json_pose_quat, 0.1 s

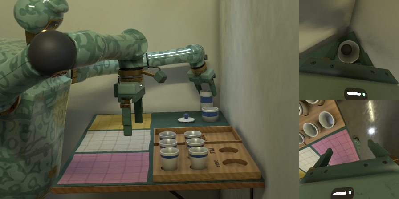R 457 -105 167, 0 0 -100, 0 -100 0, 110. L 594 689 98, 23 42 -88, 88 -48 0, 61. Base. Camera 734 -1165 467, -21 96 -21, 98 20 -4
{"right": {"position": [0.457, -0.105, 0.167], "rotation": [0.000, 1.000, 0.000, -0.001], "gripper": 0.110}, "left": {"position": [0.594, 0.689, 0.098], "rotation": [0.128, -0.833, -0.495, -0.213], "gripper": 0.061}, "base": [0.000, 0.000, 0.000]}

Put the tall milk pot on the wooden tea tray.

{"right": {"position": [0.457, -0.106, 0.167], "rotation": [0.000, 1.000, 0.000, 0.000]}, "left": {"position": [0.590, 0.680, 0.129], "rotation": [0.124, -0.836, -0.492, -0.210], "gripper": 0.056}}
